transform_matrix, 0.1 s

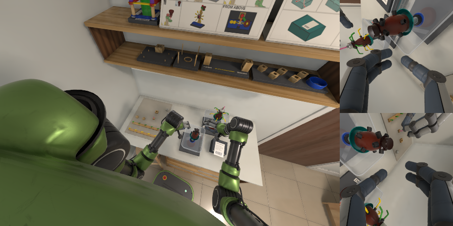R 516 -16 338, 17 78 -60, 5 60 80, 32, tips 0 -25 145, 12 24 147, -12 24 147. L 460 107 299, 54 -41 -73, -41 63 -66, 15, tips 0 17 145, 12 -16 147, -12 -15 147. Base. Camera 95 34 1019, 48 26 -83, 48 -88 0
right matrix: -0.984 0.045 0.172 0.516 0.164 0.602 0.781 -0.016 -0.068 0.797 -0.600 0.338; gripper: 0.032; thumb: 0.000 -0.025 0.145; index: 0.012 0.024 0.147; middle: -0.012 0.024 0.147
left matrix: -0.732 -0.414 0.541 0.460 -0.660 0.629 -0.412 0.107 -0.170 -0.658 -0.733 0.299; gripper: 0.015; thumb: 0.000 0.017 0.145; index: 0.012 -0.016 0.147; middle: -0.012 -0.015 0.147
base: 0.000 0.000 0.000

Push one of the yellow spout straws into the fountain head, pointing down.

right matrix: -0.979 -0.192 0.071 0.506 -0.094 0.731 0.676 0.000 -0.182 0.655 -0.733 0.333; gripper: 0.033
left matrix: -0.502 -0.602 0.621 0.454 -0.864 0.380 -0.330 0.131 -0.037 -0.703 -0.711 0.284; gripper: 0.016; thumb: 0.000 0.017 0.146; middle: -0.012 -0.016 0.147
